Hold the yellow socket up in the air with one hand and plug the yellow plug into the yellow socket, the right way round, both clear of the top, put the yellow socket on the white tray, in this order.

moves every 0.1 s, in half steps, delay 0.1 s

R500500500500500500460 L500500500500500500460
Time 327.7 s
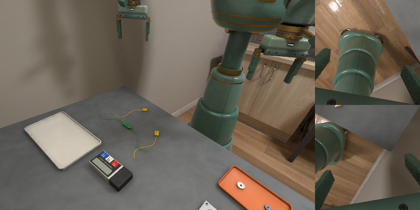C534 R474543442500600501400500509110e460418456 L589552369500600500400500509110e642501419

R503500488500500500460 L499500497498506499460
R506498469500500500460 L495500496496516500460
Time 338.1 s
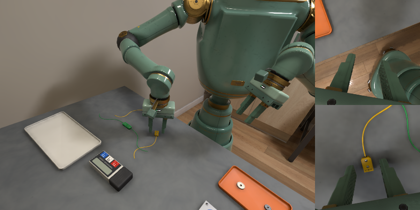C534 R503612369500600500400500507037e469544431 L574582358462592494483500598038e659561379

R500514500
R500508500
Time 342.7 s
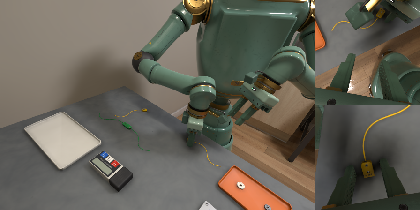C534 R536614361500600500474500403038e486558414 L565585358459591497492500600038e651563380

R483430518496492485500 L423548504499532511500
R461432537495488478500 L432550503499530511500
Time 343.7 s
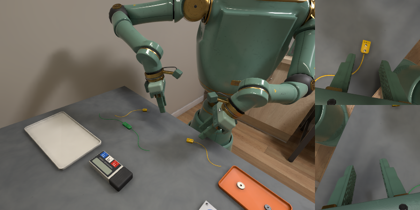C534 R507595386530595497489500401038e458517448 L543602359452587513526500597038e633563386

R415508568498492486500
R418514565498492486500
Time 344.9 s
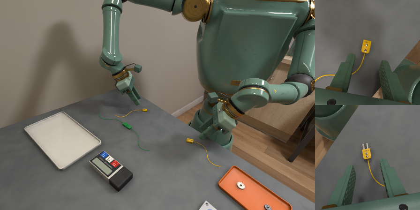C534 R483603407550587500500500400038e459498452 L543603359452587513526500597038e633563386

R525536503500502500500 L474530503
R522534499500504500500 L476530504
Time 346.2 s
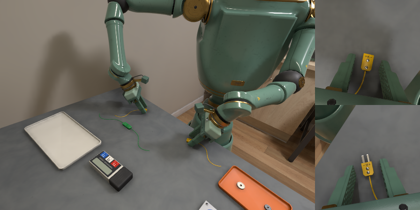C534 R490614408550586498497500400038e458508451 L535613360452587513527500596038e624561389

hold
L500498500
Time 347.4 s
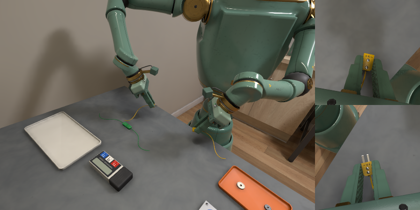C534 R500598394550587498496500400015e458505450 L539598360451587510521501598015e630562386

R567468419498502499500 L517472501500494500500
R567474419498504499500 L517478501500492500500
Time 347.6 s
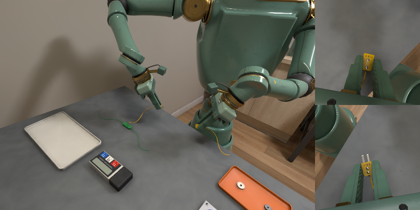C534 R507595386550587498495500400015e458513448 L541594360450586509518500598015e633562385

R566480425 L514480502500492500500
R560484433500504500500 L510484502501494498500
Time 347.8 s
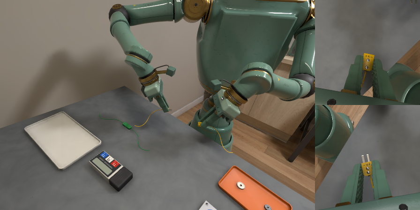C534 R514592378550587497494500400015e460524444 L543592360450586507515501599015e635562385

R556486442 L505488503501494498500
R546490453 L501490503500494500500
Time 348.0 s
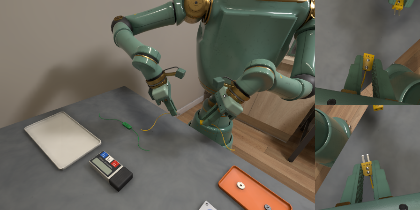C534 R520590370550587496493500400015e463533438 L544590361450586506513500599015e636562384

R540494466500502500500 L497492501500494500500
R530496479 L493494501
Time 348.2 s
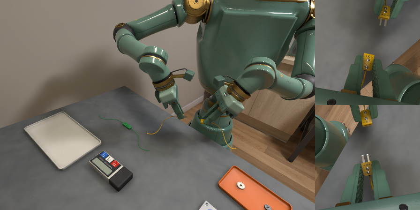C534 R525589365550587496492500400015e466538432 L544589361450587505510500599015e636562384

R521496488 L490496502
R513498495
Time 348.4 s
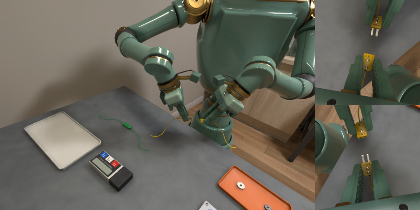C534 R529589363550587496491500400015e467540429 L543589361450587505509500600015e635562384

hold
hold
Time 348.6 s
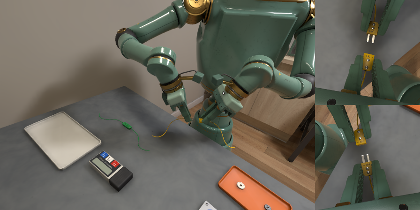C534 R530589362550587496491500400015e468541428 L543589361450587505509500600015e634562384

hold
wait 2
R505500503
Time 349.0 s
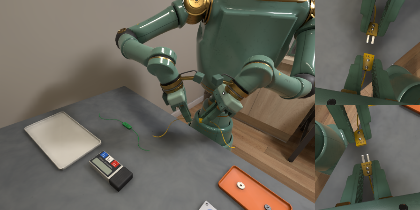C534 R531589362550587496491500400015e468541428 L543589361450587504509500600015e634562384

R512502503
R516504503
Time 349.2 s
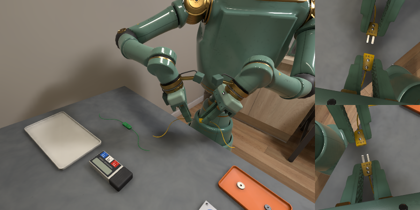C534 R531589362550587496491500400015e468541427 L543589361450587504509500600015e635562384

R517502501
R513500501
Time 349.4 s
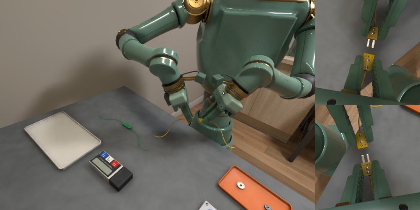C534 R532589362550587496491500400015e469542427 L543589361450587504509500600015e635562384

R506500501
R502500501500502500500
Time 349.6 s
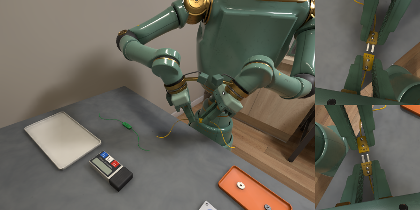C534 R534589362550587496491500400015e469542427 L543589361450587504509500600015e634562384

hold
hold
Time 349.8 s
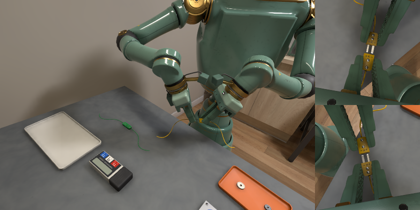C534 R534589362550587496491500400015e469543427 L543589361450587504509500600015e634562384

hold
R502498501
R504498500
R506500501
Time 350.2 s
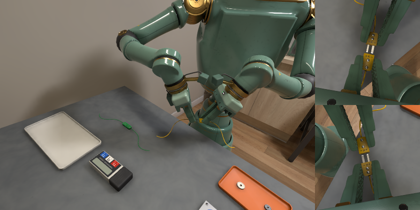C534 R534589362550587496490500400015e469542427 L543589361450587504509500600015e635562384

R504500500
R504500500
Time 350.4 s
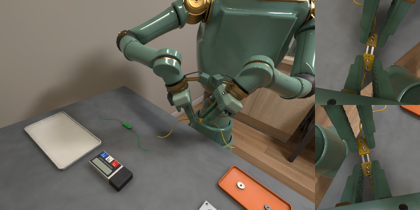C534 R535589362550587495490500400015e469543426 L543589361450587504509500600015e635562384

R504498500
hold
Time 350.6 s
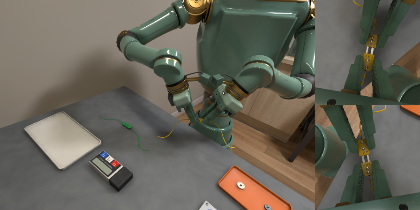C534 R535589362550587496491500400015e469543426 L543589361450587504509500600015e635562384

R504498502498500499500
L499500502
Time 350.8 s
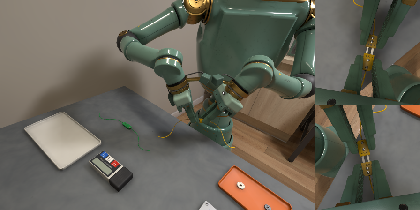C534 R535589362550587496491500400015e469543426 L543589361450587504509500600015e635562384

hold
hold
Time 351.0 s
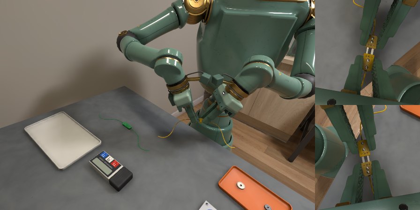C534 R535589362550587495490500400015e469543426 L543589361450587505509500600015e635562384

R507500499
R512500499501500498500
